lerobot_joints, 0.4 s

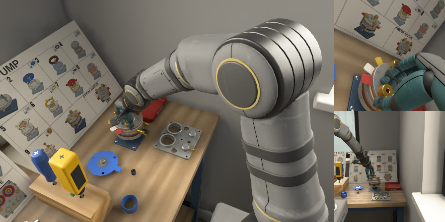R joints 29 16 2 116 -13 13 15, 478 -201 105, -1 1 -100, 86 -51 -1, 21, tips 12 22 105, 20 56 105, 6 57 106. Torso joints 573. Base. Camera 143 204 638, 33 -64 -69, -90 -43 -3
{"j1.pos": 28.8, "j2.pos": 16.1, "j3.pos": 2.5, "j4.pos": 115.5, "j5.pos": -12.6, "j6.pos": 12.5, "j7.pos": 15.3, "grip.pos": 26, "thumb_x.pos": 12.2, "thumb_y.pos": 22.4, "thumb_z.pos": 104.9, "index_x.pos": 20.0, "index_y.pos": 55.6, "index_z.pos": 105.3, "middle_x.pos": 5.9, "middle_y.pos": 57.0, "middle_z.pos": 105.5, "t1.pos": 572.8, "forward.pos": 0.0, "left.pos": 0.0, "turn_left.pos": 0.0}

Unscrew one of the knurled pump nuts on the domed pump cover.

{"j1.pos": -9.0, "j2.pos": 25.0, "j3.pos": -28.8, "j4.pos": 106.2, "j5.pos": -33.8, "j6.pos": 37.2, "j7.pos": 85.0, "grip.pos": 26, "thumb_x.pos": 12.4, "thumb_y.pos": 22.4, "thumb_z.pos": 105.0, "index_x.pos": 20.4, "index_y.pos": 55.2, "index_z.pos": 105.3, "middle_x.pos": 5.0, "middle_y.pos": 56.2, "middle_z.pos": 105.9, "t1.pos": 573.1, "forward.pos": 0.0, "left.pos": 0.0, "turn_left.pos": 0.0}
